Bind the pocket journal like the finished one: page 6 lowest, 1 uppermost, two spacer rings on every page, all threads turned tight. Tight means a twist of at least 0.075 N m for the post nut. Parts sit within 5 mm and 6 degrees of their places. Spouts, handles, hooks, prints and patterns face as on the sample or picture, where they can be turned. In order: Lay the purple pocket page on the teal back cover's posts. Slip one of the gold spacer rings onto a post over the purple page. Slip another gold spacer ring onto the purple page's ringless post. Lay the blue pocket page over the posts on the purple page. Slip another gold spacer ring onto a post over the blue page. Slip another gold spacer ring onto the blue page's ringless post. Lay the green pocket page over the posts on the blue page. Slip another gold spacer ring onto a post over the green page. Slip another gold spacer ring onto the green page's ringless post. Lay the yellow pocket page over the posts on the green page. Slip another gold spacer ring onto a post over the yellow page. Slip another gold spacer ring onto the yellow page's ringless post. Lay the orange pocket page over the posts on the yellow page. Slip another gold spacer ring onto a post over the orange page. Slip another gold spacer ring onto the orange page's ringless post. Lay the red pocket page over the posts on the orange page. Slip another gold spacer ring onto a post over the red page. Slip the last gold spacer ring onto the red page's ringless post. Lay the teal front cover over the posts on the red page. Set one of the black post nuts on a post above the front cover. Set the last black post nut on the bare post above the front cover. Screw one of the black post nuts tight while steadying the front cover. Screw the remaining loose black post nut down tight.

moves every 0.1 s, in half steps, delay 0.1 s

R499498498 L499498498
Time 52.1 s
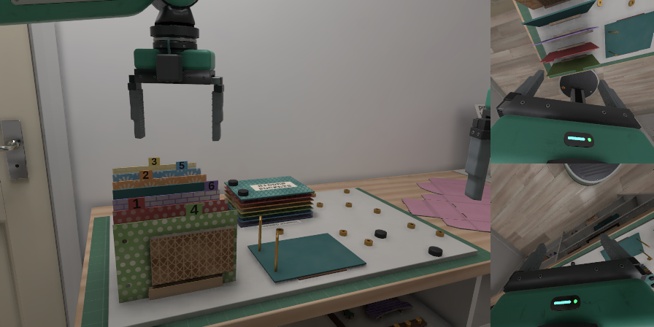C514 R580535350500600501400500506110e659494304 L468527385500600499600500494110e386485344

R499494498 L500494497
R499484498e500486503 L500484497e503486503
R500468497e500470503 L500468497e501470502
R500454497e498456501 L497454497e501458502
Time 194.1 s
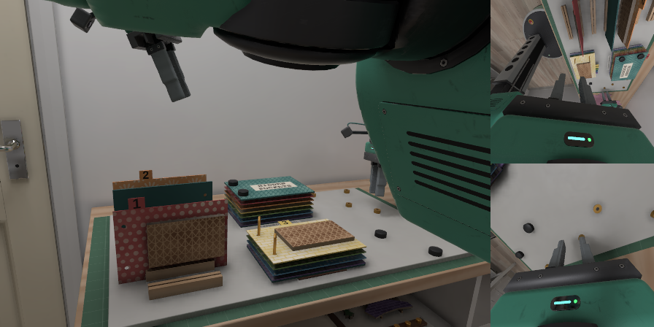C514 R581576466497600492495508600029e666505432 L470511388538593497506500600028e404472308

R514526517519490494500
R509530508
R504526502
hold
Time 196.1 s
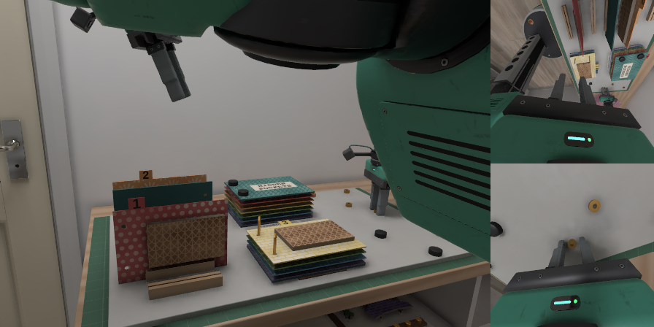C514 R583589468500600500491500600029e666508431 L470511388537593498506500600028e404472308

hold
hold
R502500499
R502494499
R502480499
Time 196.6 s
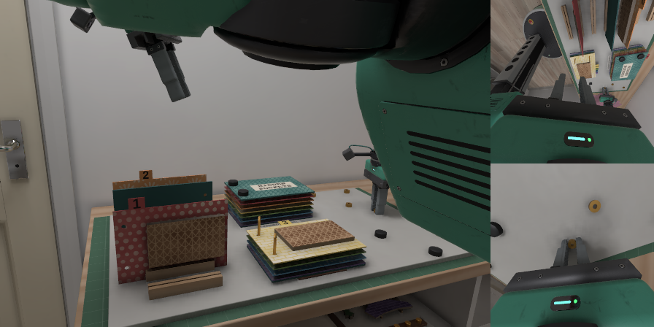C514 R583589468500600500490500600016e665508431 L470511388538593498506500600028e404472308

R493468492500504500500
R479462481500508500500
R458460467500514500500
R438458453500518500500
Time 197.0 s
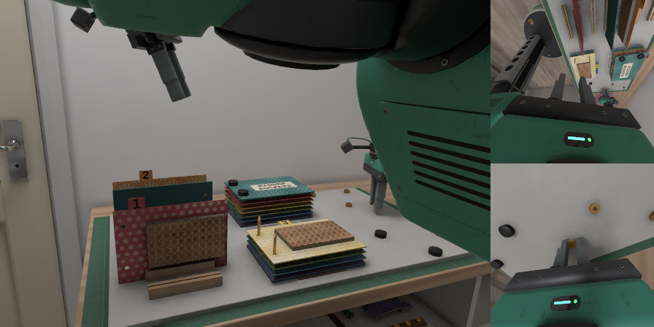C514 R579582465500600500496500600016e664507432 L470511388537593497506500600028e404472308

R425460441499522498500
R420466435499524498500
R417470434500524500500
R418470436500522500500
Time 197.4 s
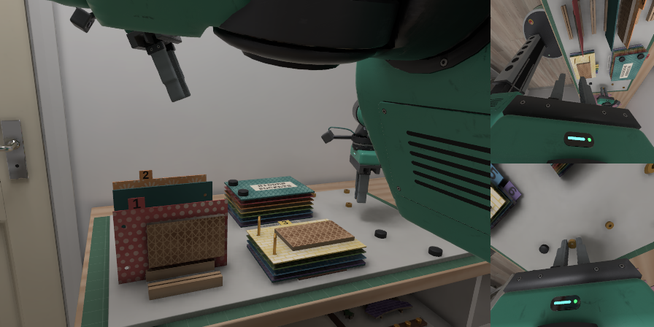C514 R564576454500600500511500599016e657507436 L470511388538593497506500600028e404472308

R418472436500522500500
R417474434500522500500
R417474434500522500500
R418474436500522500500
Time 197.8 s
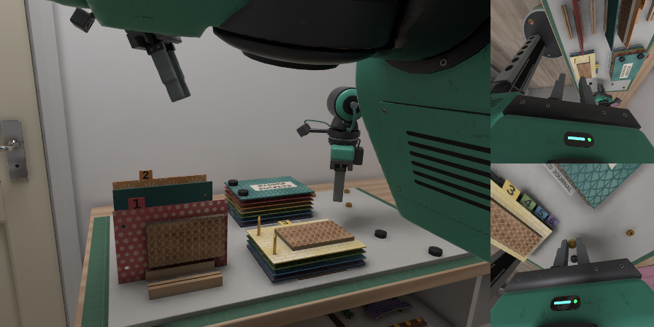C514 R547570441500600500526500596016e642510440 L470511388537593497506500600028e404472308

R417476434500524500500
R416478433500524500500e406504504
R417480434500522500500
R418480436498522501500
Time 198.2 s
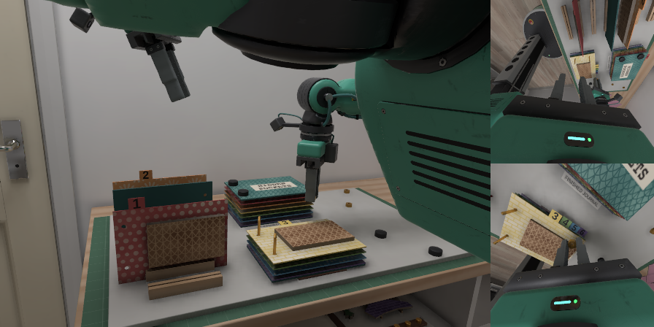C514 R526565426500600500544499590016e618511441 L470511388538593498506500600028e404471308

R418484433498522501500
R420486435501524502500
R428494441501522502500
R442502455500520500500
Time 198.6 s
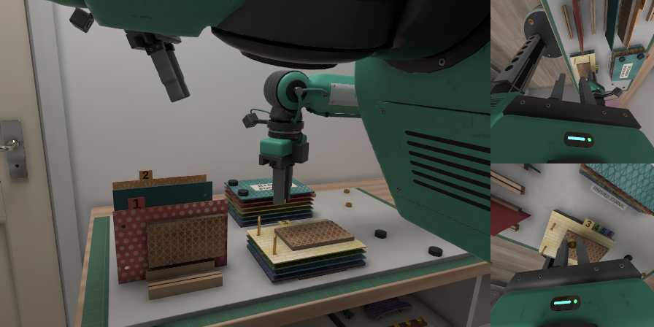C514 R509563413500600500558500581016e599513438 L470511388538593497506500600028e404471308

R463510469500514500500
R483514483500508500500
R498514494
R502506499
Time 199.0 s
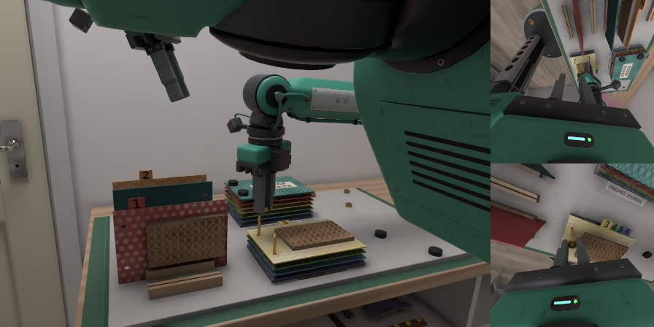C514 R504566409500600500564500577016e593515436 L470511388538593498506500600028e404471309

hold
R502498499
hold
hold
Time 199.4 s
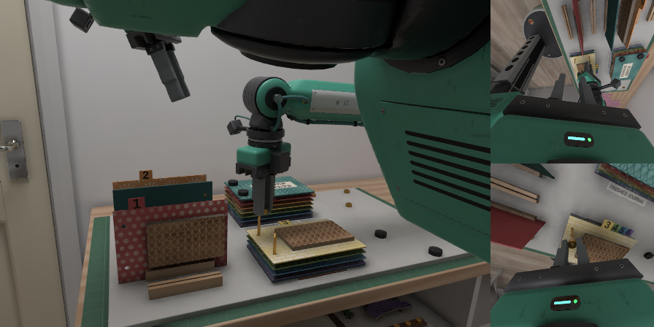C514 R503566409500600500563500577016e593515436 L470511388538593498506500600028e404471308

hold
R506498500
hold
R504498499
hold
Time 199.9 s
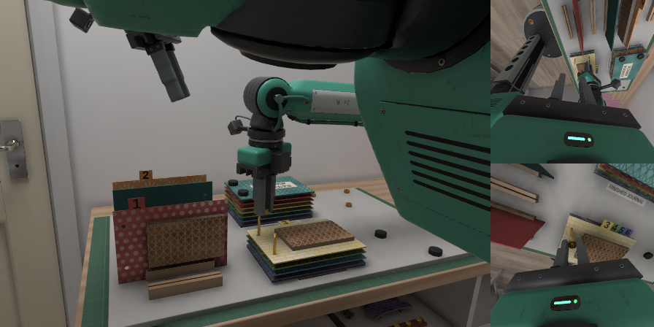C514 R504566409500600500563500577016e593515436 L470511388538593498506500600028e404471309

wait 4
R502500499
R498502501
R497502503
R497504505
R497504505
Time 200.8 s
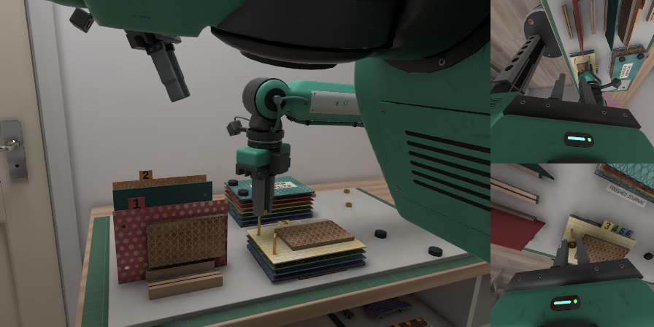C514 R503567410500600500563500577016e592515436 L470511388538593498506500600028e404471309

R495506504
R497506503
R500508500
R503510500
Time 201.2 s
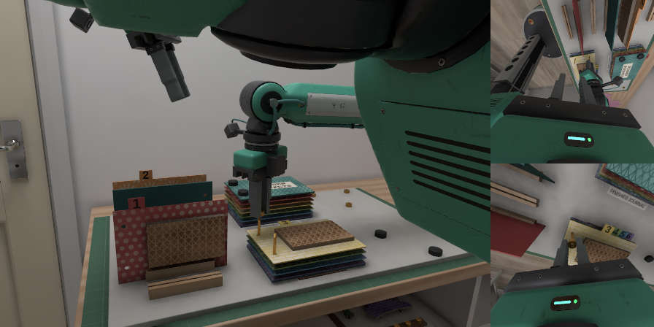C514 R502568411500600500563500577016e592516435 L470511388538593498506500600028e404471309

R503510500
R503508500
R502508499
R503508497
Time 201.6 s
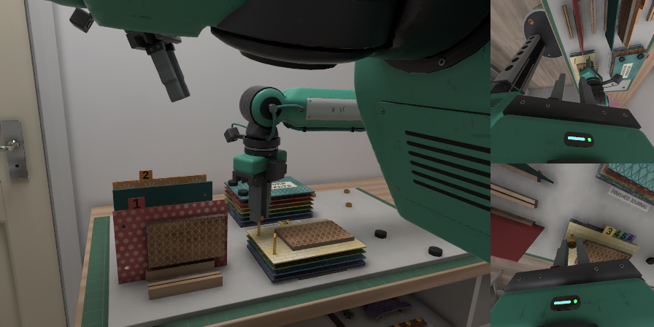C514 R502571411500600500563500577016e592517435 L470511388538593498506500600028e404471309

R503508497
R502506499
hold
hold
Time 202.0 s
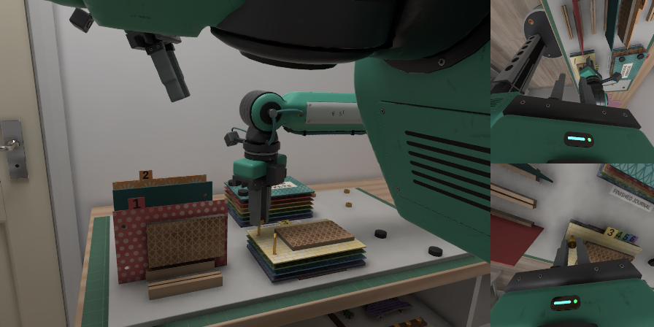C514 R502572411500600500563500577016e592518435 L470511388538593498506500600028e404471309

R504498499
hold
R504506499
R502520499
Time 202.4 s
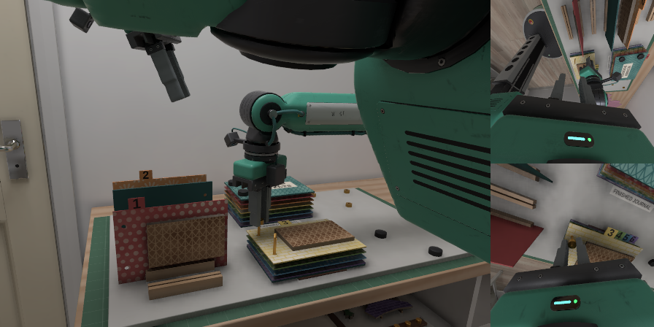C514 R502573411500600500563500577016e592518435 L470511388538593498506500600028e404471309

R502530499
R502528499
R503518497501502502512
hold
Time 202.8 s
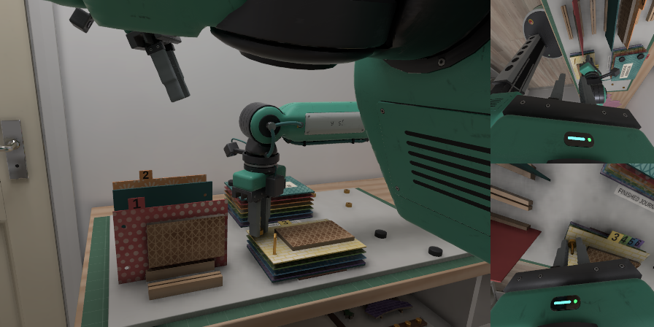C514 R502579411500600500564500577024e592521434 L470511388538593498506500600028e404471309

hold
hold
R503490500
R503474500
R503452500
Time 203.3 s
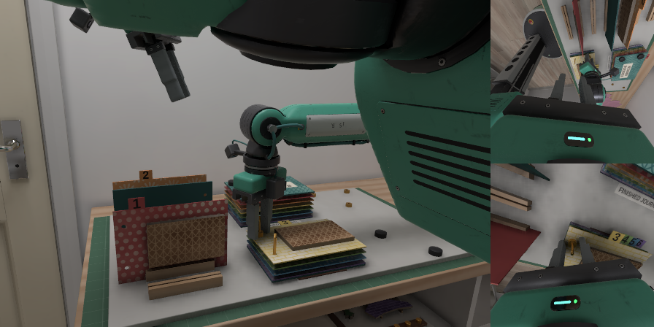C514 R502578411500600501564500577028e592520434 L470511388538593498506500600028e404471309

R504434502
R510430505
R519438516
R532452528
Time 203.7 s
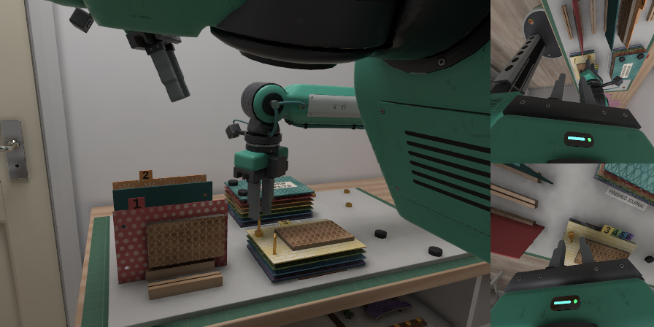C514 R503565412500600501564500577028e594514437 L470511387538593498506500600028e404471309

R542464543
R554480554
R565496563
R571506570
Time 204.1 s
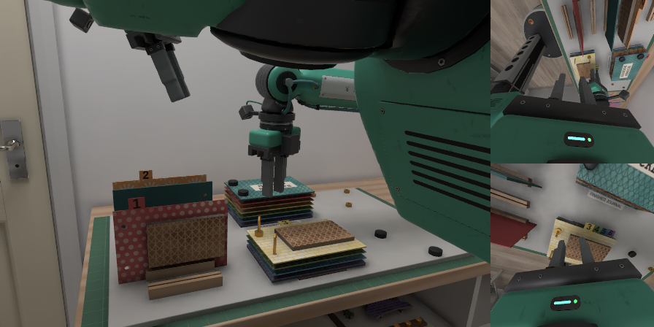C514 R510559420500600501564500577028e601511440 L470511388538593498506500600028e404471309

R575514575
R578518578
R579520580
R578520581
